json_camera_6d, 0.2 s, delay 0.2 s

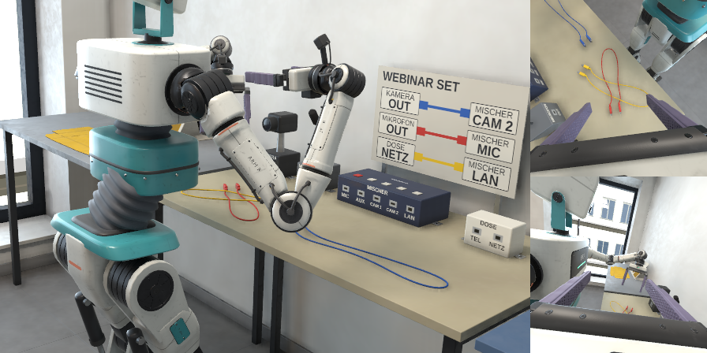R 19 -247 1672, -60 -17 78, 80 -18 57, 128. L -123 -145 2121, 5 99 -13, -98 2 -21, 128. Base. Camera 641, 4 -96 -27
{"right": {"position": [0.019, -0.247, 1.672], "rotation": [-0.042, -0.969, -0.245, 0.800, -0.180, 0.572], "gripper": 0.128}, "left": {"position": [-0.123, -0.145, 2.121], "rotation": [0.207, -0.142, -0.968, -0.977, 0.020, -0.212], "gripper": 0.128}, "base": [0.000, 0.000, 0.000]}

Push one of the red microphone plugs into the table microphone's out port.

{"right": {"position": [0.018, -0.247, 1.670], "rotation": [-0.044, -0.968, -0.246, 0.802, -0.181, 0.569], "gripper": 0.128}, "left": {"position": [-0.123, -0.146, 2.120], "rotation": [0.206, -0.140, -0.968, -0.977, 0.021, -0.211], "gripper": 0.128}, "base": [0.031, 0.001, 0.036]}
